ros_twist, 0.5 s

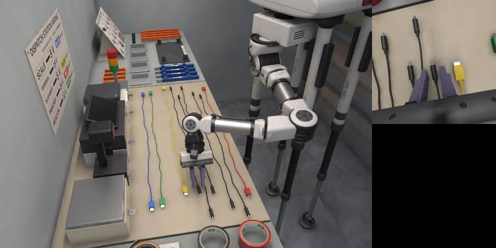R 683 211 854, 14 41 -90, 95 -32 1, 22. Base. Camera 1072 865 1649, -38 -72 -57, -88 48 -2

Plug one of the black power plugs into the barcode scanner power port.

twist: {linear: {x: -0.002, y: -0.001, z: -0.038}, angular: {x: 0.00, y: 0.00, z: 0.00}}
gripper: {position: 0.000}
cmd_vel: {linear: {x: 0.000, y: 0.000}, angular: {z: 0.000}}
